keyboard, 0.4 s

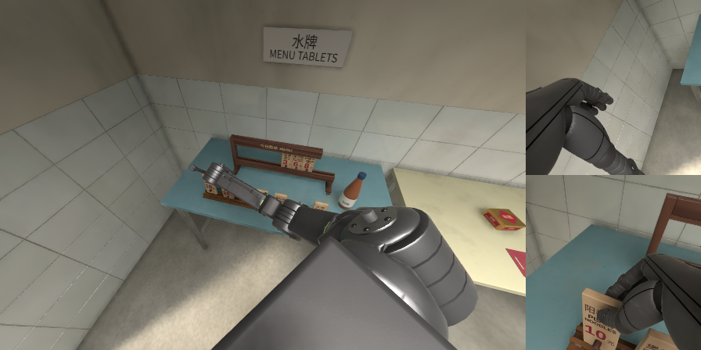R -237 577 527, -53 84 13, 25 1 97, 6, tips 14 28 104, 17 46 106, 4 46 105, -11 45 103, -23 41 91. L -433 127 63, 0 100 0, 62 0 -78, 81, tips 13 10 103, 18 -89 104, 3 -90 105, -11 -90 102, -24 -88 86. Base. Head -39 47. Camera 718, 0 73 68, 100 0 0

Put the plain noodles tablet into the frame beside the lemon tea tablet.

R> d56 r49 w39 i1 x6
